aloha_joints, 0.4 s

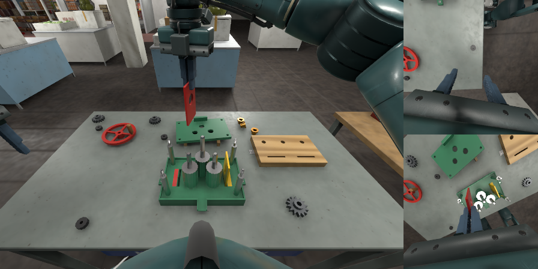R joints 114 -1 -89 56 -70 104 -104, 499 33 1143, 0 -1 -100, -30 -95 1, 4. L joints 100 88 -71 124 107 -114 114, 300 382 1076, -1 1 -100, -96 27 1, 60. Torso joints 372. Base. Head 0 41. Camera 114 1 1308, 75 0 -66, 0 -100 0
[1.753, 1.532, -1.244, 2.158, 1.871, -1.996, 1.984, 0.55, 1.993, -0.014, -1.561, 0.969, -1.225, 1.814, -1.814, 0.04, 0.372, 0.000, 0.000, 0.000, 0.000, 0.719]

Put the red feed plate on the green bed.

[1.753, 1.532, -1.244, 2.158, 1.871, -1.995, 1.984, 0.55, 1.877, 0.001, -1.568, 1.314, -1.274, 1.651, -1.779, 0.00, 0.372, 0.000, 0.000, 0.000, 0.003, 0.720]
